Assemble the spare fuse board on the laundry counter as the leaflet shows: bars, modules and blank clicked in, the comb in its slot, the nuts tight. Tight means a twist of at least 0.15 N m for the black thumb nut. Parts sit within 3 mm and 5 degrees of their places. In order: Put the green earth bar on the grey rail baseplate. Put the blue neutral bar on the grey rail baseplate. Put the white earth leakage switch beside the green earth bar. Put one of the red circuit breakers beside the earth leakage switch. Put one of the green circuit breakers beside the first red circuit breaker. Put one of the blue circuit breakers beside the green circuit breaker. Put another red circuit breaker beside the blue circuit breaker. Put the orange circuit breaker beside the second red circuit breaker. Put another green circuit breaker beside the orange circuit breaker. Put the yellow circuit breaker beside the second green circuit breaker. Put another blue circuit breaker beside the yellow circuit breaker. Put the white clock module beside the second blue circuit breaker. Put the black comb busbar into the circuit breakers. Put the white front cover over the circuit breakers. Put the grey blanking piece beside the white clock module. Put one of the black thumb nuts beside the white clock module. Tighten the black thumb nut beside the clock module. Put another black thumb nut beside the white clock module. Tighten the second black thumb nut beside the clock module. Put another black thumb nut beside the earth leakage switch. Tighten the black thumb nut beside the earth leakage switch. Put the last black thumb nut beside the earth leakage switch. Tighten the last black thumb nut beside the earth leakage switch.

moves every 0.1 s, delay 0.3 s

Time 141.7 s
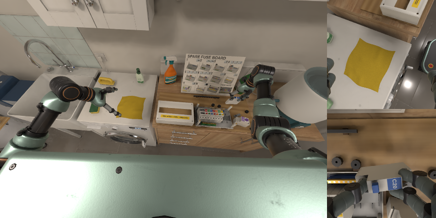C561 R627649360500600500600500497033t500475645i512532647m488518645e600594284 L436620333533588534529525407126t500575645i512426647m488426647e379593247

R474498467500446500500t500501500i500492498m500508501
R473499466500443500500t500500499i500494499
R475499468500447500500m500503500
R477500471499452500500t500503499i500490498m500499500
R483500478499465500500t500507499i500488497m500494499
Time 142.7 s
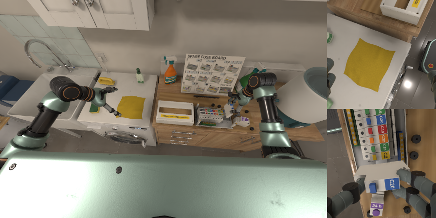C561 R608641336501600502515498599035t500473645i512529646m488521646e608605259 L436620333533588534529525407126t500575645i512426647m488426647e379593248

Rt500505499i500491498
Rt500504499i500492498
R499498498
hold
hold
Ri500490498
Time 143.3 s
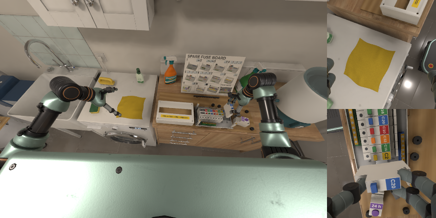C561 R607641336501600501515499599036t500473645i512530647m488523646e607605258 L436620333533588534529525407126t500575645i512426647m488426647e379593248

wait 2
R500505499t500505499
R500512499500501499500m500501500
R500525498501502499500
R500535498501502499500
R500537498
R500533498
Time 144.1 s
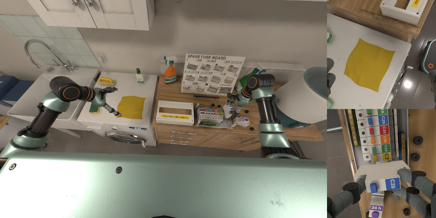C561 R607643336502600501515499599037t500473645i512530647m488523646e606606258 L436620333533588534529525407126t500575645i512426647m488426647e379593248

R500525499
R500518499
R500514499
R500513498
R499511498
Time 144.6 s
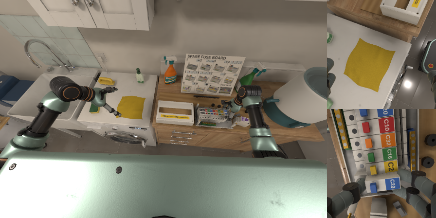C561 R607661335502600502517498599037t500473645i512530647m488523646e601610255 L436620333533588534529525407126t500575645i512426647m488426647e379593248

R500513498t500507499m500499500
Rt500510498i500489499m500495499
Rt500512497i500487498m500493498
R500507499i500486498
R500502499
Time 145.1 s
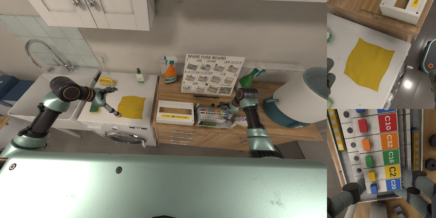C561 R608664337503600502517497599037t500473644i512530646m488524646e600611257 L436620334534588534529525408126t500575645i512426647m488426647e380594249

R500498499i500487498m500497499
R500495499
R499494499t500509498i500488498m500499500
Rt500508498i500489498m500501500
Rt500507498i500490498m500502500
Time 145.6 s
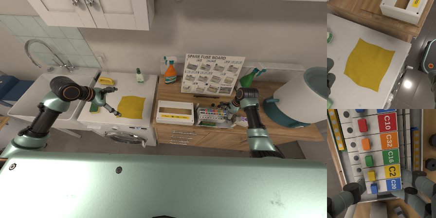C561 R608664336502600502517498598034t500474644i512530647m488520645e600611255 L436620333533588534529525407126t500575645i512426647m488426647e379594248

R499496499t500505499i500491498m500503501
Rt500504500i500494499
R499498499t500501500i500498500m500501500
R499499499t500500499i500501500
Rt500498500i500502500m500501500
R500497499t500497500i500503500m500503500
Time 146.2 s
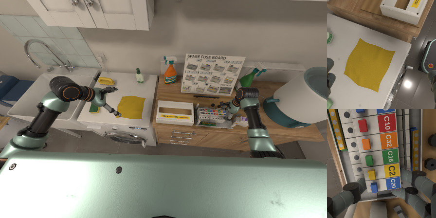C561 R607663335502600502517498598036t500473646i512531647m488521646e600611255 L436620333533588534529525407126t500575645i512426647m488426647e379593247

R500490499t500496500i500504500m500505500
R500482499t500491500i500507500m500516501
R500477498500499500500i500504499m500518501
R503476498500496500500i500501499m500512501
R510485496499488500500m500503500
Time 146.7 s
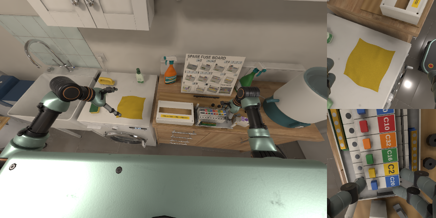C561 R607661336502600502517498599044t500469645i512535647m488524645e600611255 L436620333533588534529525407126t500575645i512426647m488426647e379593248

R519494493499477500500
R530499490499464500500
R537500487499455500500
R541500486498449500500
R542499486499448501500
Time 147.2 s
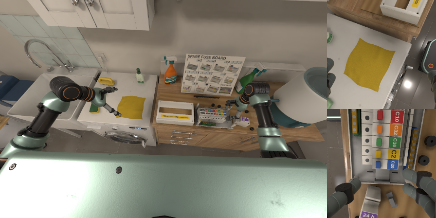C561 R613654334502600502493499600058t500462645i512537647m488538646e607607254 L436620333533588534529525407126t500575645i512426647m488426647e379593247

R539499487499450501500
R535499488500456500500
R526499491500466500500
R516499494500479500500
R507499497500490500500
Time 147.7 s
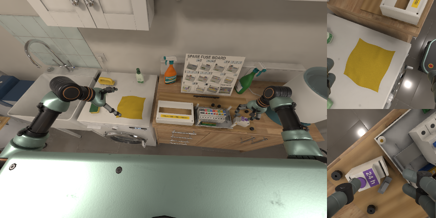C561 R633654328500600500419500558058t500462645i512537647m488537646e620596249 L436620333533588534529525407126t500575645i512426647m488426647e379593248

hold
hold
R499499499500500500500
hold
R499502499
R499508499
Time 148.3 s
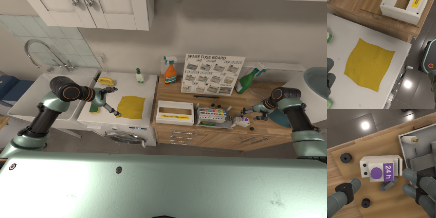C561 R639654326500600500406500534058t500462645i512537647m488537646e624592247 L436620333533588534529525407126t500575645i512426647m488426647e379593248

R499516499
R500524499500500499500
R499524499
R499516499
R500508499
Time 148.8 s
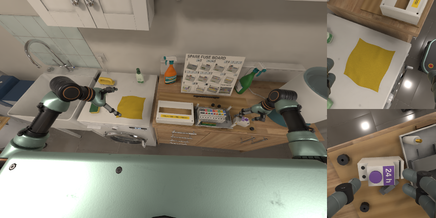C561 R639659326499600500406499534058t500462645i512537647m488537646e622594248 L436620333533588534529525407126t500575645i512426647m488426647e379593248

hold
hold
hold
Rt500505500i500495500m500495500
hold
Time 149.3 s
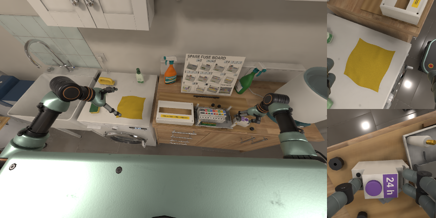C561 R639665326500600500406500534058t500462645i512537647m488537646e618598249 L436620333533588534529525407126t500575645i512426647m488426647e379593248

Rt500505500i500495500m500495500
Rt500505500i500495500m500495500
Rt500505500i500495500m500495500
Rt500505500i500495500m500495500
Rt500499500i500495500m500495500
Rt500506498i500495499m500496499
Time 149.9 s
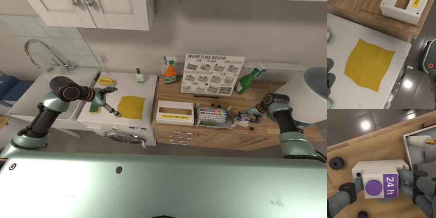C561 R639665326500600500406500534047t500468645i512531647m488532646e618597249 L436620333533588534529525407126t500575645i512426647m488426647e379593248

Rt500520493i500486496m500487496
Rt500532487i500477492m500478493
R499494499t500534485i500475491m500475492
R499485499t500534486i500474491
R498470499500503500500t500533486m500474491
R495454500500507500500
R489450503500517500500
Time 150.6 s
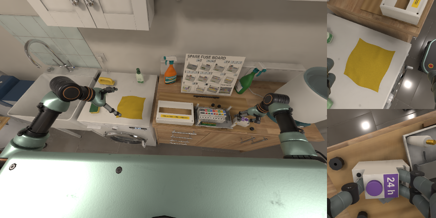C561 R639665326500600500406500534039t500472645i512528646m488528646e618597249 L436620333533588534529525407126t500575645i512426647m488426647e379593248

R480454507500530500500
R472468510500542501500
R467483512501550501500
R466495513501553501500
R466498513501553501500
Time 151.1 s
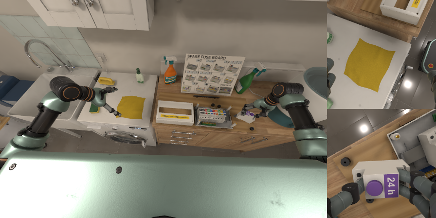C561 R635645328501600500417500556039t500472645i512528646m488528646e624590249 L436620333533588534529525407126t500575645i512426647m488426647e379593248

R470498510500546501500
R479498506500533500500
R487498503500520500500
R495499501500509500500
R499499499
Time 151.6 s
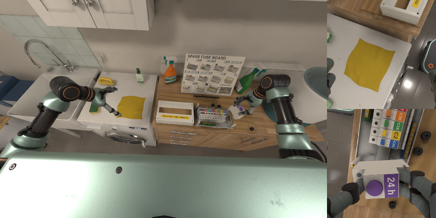C561 R618641334500600501491499600039t500472645i512528646m488528646e616599255 L436620333533588534529525407126t500575645i512426647m488426647e379593247

hold
hold
R499504499501499500500
R498512499
R497524499
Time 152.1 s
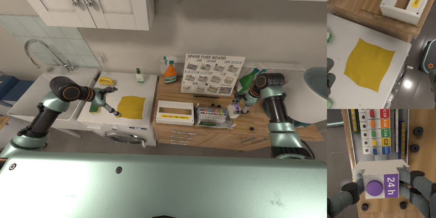C561 R615641335500600501510499600039t500472645i512528646m488528646e613601257 L436620333533588534529525407126t500575645i512426647m488426647e379593247

R497534499501500500500
R496536499
R497532499
R498524499
R500518499
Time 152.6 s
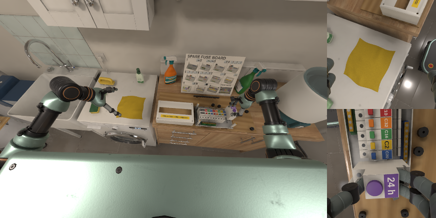C561 R614651336500600502509498600039t500472645i512528646m488528646e609604256 L436620333533588534529525407126t500575645i512426647m488426647e379593248

R500514499
R500512498
R500511498
R500513499
R500513499
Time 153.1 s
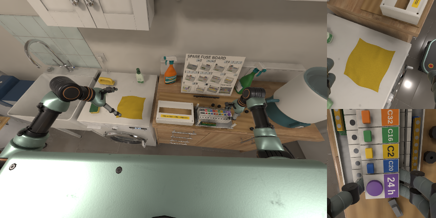C561 R614664336500600502509498600038t500472644i512528646m488528646e604608255 L436620333533588534529525407126t500575645i512426647m488426647e379593248

R500512499
R500507499
R500502499
R500498499
R500496499
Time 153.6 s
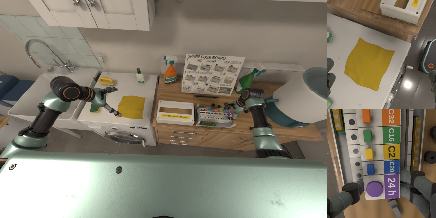C561 R615664337501600503509497600038t500473644i512528646m488528646e605609257 L436621334534588534529525408126t500575645i512426647m488426647e380594249

R500495499
hold
hold
R500497499t500517495i500486497m500487497
R500498499t500499500i500499500m500499500
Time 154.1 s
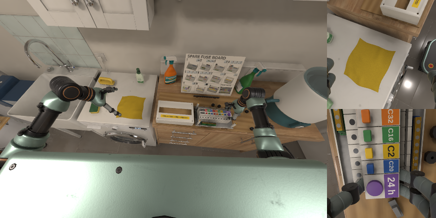C561 R614664335500600502509498600038t500472644i512528646m488528646e604608255 L436620333533588534529525407126t500575645i512426647m488426647e379593247

Rt500499500i500501500m500501500
R500497499t500498500i500502500m500502500
R500489498t500498500i500503500m500503500
R500480499t500495500i500506500m500506500
R500469500t500494501
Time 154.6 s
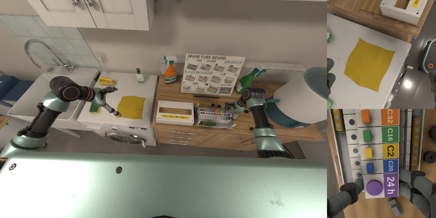C561 R614664336500600502509498600043t500469645i512530647m488530647e605608255 L436620333533588534529525407126t500575645i512426647m488426647e379593248

R499463504
R498474519
R495494534499501500500
R493513544
R492524547499501500500
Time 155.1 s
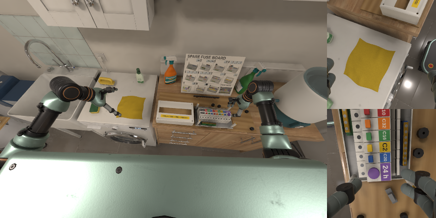C561 R614650337501600503509497600055t500463646i512535647m488535647e608605256 L436620333533588534529525408126t500575645i512426647m488426647e379593248

R492529545499501500500
R494526536500501500500
R496522526
R499513512501501499500
hold
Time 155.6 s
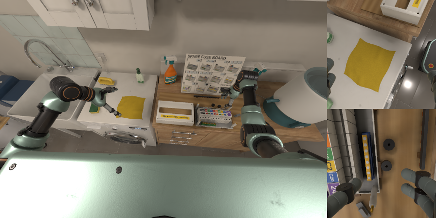C561 R611660360499600500511500599056t500463646i512536647m488536647e594603279 L436620333533588534529525407126t500575645i512426647m488426647e379593247

hold
hold
R500500499 B501500500
B509497502
B521492506
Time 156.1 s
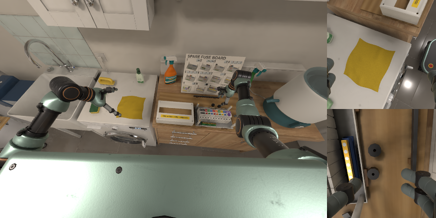C561 R610664365500600501512499599056t500463646i512536647m488536647e589599288 L436620333533588534529525407126t500575645i512426647m488426647e379593247

B532489509
B533489508
B524492506
hold
hold
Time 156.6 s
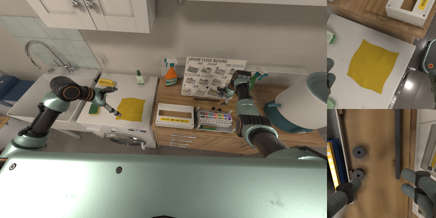C561 R610664366500600501512499599056t500463646i512536647m488536647e589599288 L436620334534588534529525408126t500575645i512426647m488426647e379594248

hold
hold
hold
hold
hold
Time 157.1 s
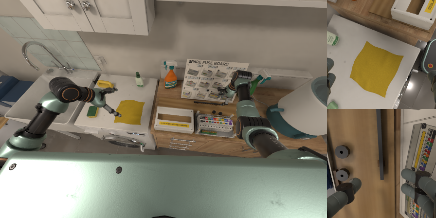C561 R610664365500600501512499599056t500463646i512536647m488536647e590600288 L437620332533588534529525408126t500575645i512426647m488426647e378592248

hold
hold
hold
hold
hold
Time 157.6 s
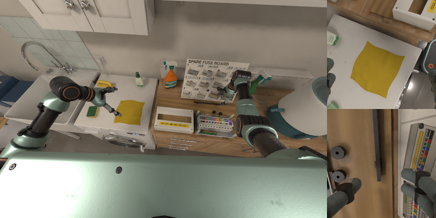C561 R610665365500600500512500599056t500463646i512536647m488536647e588598287 L436620333533588534529524407126t500575645i512426647m488426647e379593246

hold
R500500501
hold
Rt500503500i500497500m500498500
Rt500511500i500489500m500489500
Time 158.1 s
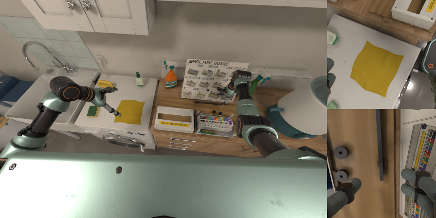C561 R610665365500600501512499599056t500463646i512536647m488536647e589599288 L436620333533588534529525407126t500575645i512426647m488426647e379593247

R500499498t500512500i500488500m500488500
R501501499t500513500i500487500m500488500
Rt500506500i500495500m500495500 L500499500
R501501499t500512496i500491497m500491498
R501501499t500504500i500495500m500495500
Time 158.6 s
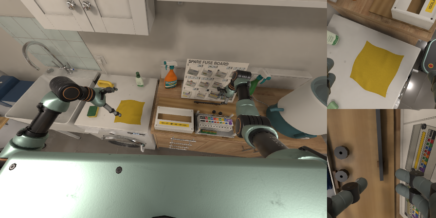C561 R610665365500600501512499599036t500473646i512526647m488526647e589599288 L436620333533588534529525407126t500575645i512426647m488426647e379593247

R501502498t500502500i500499500m500499500
R501501498500501500500t500511496i500491497m500492497
R500505498t500502500i500498500m500499500
R500510499t500508497i500493498m500493498
R500518499t500494503i500504502m500502502
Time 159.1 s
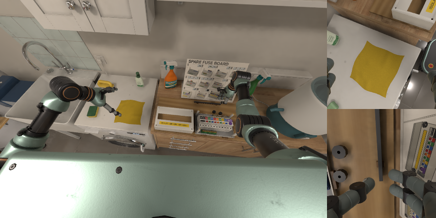C561 R610666365500600501512499599019t500482645i512518646m488518646e589598288 L436620333533588534529525407126t500575645i512426647m488426647e379593247

R501523499t500494502
R500520498
R500513498
R500506498500500500500
hold
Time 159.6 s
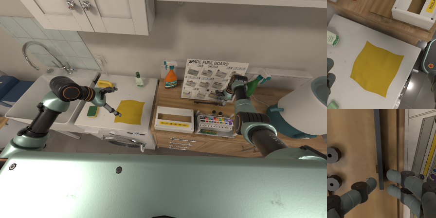C561 R611674365500600500513500599015t500484645i512516646m488516646e588597290 L436620333533588534529525407126t500575645i512426647m488426647e379593247

hold
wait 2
Rt500504500i500495500m500495500
hold
Rt500505500i500495500m500495500
Rt500504500i500495500m500495500
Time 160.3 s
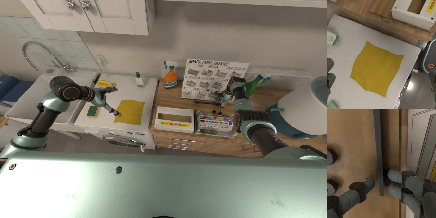C561 R611677365500600500513500599018t500482645i512517647m488516647e587596292 L436620333533588534529525407126t500575645i512426647m488426647e379593247

Rt500504500i500497500m500495500
Rt500505500i500500499m500495500
Rt500502499i500497499m500498499
Rt500507496i500492497m500493497
Rt500513493i500488495m500489494
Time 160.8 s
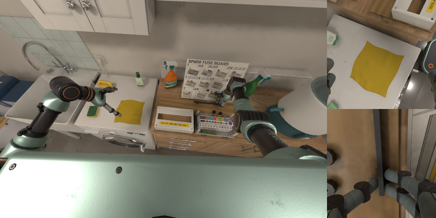C561 R611677365500600500513500599006t500488645i512512647m488510647e587596292 L436620333533588534529525407126t500575645i512426647m488426647e379593247

Rt500514493i500488495m500487494
R500497498m500487494
R500489498
R501478497m500487494
R504465492
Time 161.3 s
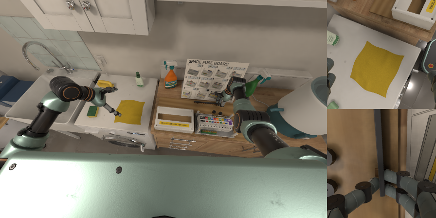C561 R611677365500600500513500599002t500490644i512509646m488509647e587596292 L436620333533588534529525407126t500575645i512426647m488426647e379593247

R508458483501500500500
R514458471502499501500
R518462461503499502500
R524471451503499502500
R528481442504498502500
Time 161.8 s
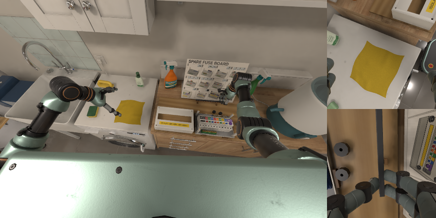C561 R612664362500600501513499599002t500490644i512509646m488509646e591601284 L436620333533588534529525407126t500575645i512426647m488426647e379593247

R529494440504498503500
R525508446504498503500
R518518460
R510519478501500502500
R504514491
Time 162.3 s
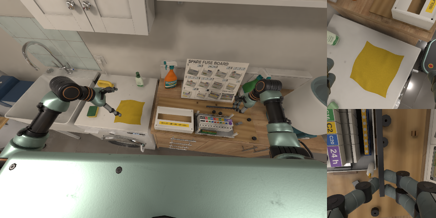C561 R624652337498600508510492599002t500490644i512509646m488509646e615600254 L436620333533588534529525407126t500575645i512426647m488426647e379593248

R501506497
hold
R500499498
hold
R500500498
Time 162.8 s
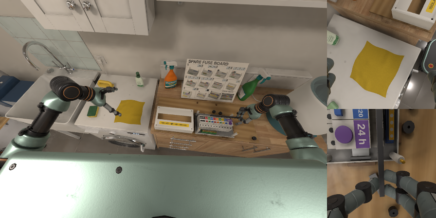C561 R629660327495599510509490599002t500490644i512509646m488509646e622594242 L436620333533588534529525407126t500575645i512426647m488426647e379594248

R500501499501500501500
R500504500501500503500
R500506500500500504500
R500507499500501503500
R500508499501501502500
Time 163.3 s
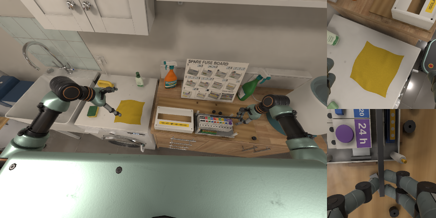C561 R629660326495599510509490599002t500490644i512509646m488509646e622594242 L436620333533588534529525407126t500575645i512426647m488426647e379594248

R500506499
R500504498500500501500
R500501499500500500500
R499500499500500499500
R499500499500500498500
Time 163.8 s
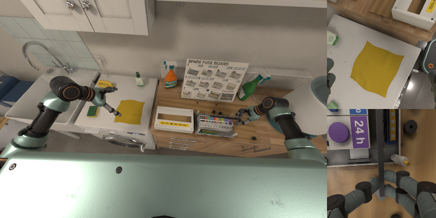C561 R629664326490599511510490599002t500490644i512509646m488509646e621595242 L436620333533588534529525407126t500575645i512426647m488426647e379594248

R499500499500500498500
R499500499500500498500
R499500499
R499500499500500499500
hold
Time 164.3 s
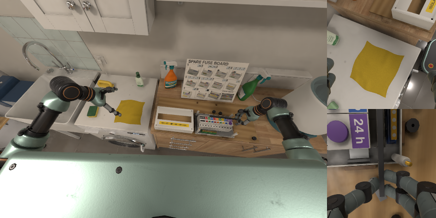C561 R629665326492599511510490599002t500490644i512509646m488508646e620596242 L436620333533588534529525407126t500575645i512426647m488426647e379594248

hold
hold
Rt500507497i500495498m500493497
Rt500501500i500499500m500499500
Rt500499500i500501500m500502500
Rt500497500i500503500m500503500
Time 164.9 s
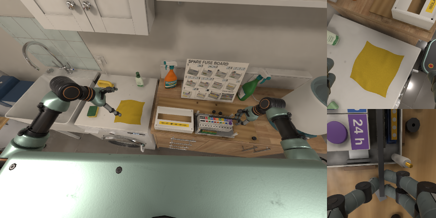C561 R629666327494599511510490599002t500490644i512509646m488508646e620597242 L436620333533588534529525407126t500575645i512426647m488426647e379594248

Rt500496500i500504500m500504500
Rt500495500i500505500m500506500
hold
Rt500497500
hold
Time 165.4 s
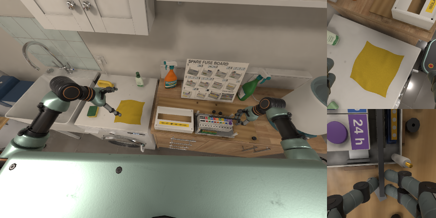C561 R629665327494599511510490599008t500487645i512512646m488512646e620597242 L436620333533588534529525407126t500575645i512426647m488426647e379594248

Ri500501500
R502499499499500499500
R506499498498500499500
R511498498497501498500
R518497498495501497500
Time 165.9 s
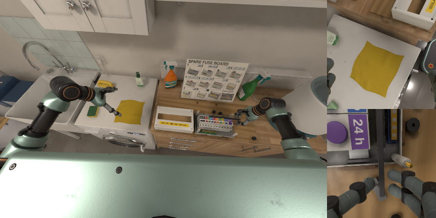C561 R629665327494599511510490599017t500482645i512516647m488517647e620597242 L436620333533588534529525407126t500575645i512426647m488426647e379594248

R521497496494501496500
R518498494495501497500
R511498491497501497500
R501498489
R490499489
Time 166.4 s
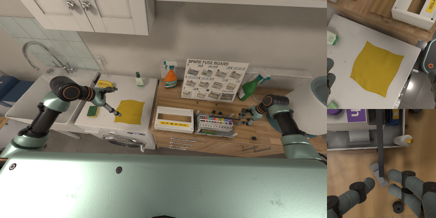C561 R637665325498600503511497599018t500482645i512517647m488517647e619597246 L436620333533588534529525407126t500575645i512426647m488426647e379594248

R482499494500501500500
R478499499
R478499502
R478499502
R479499502
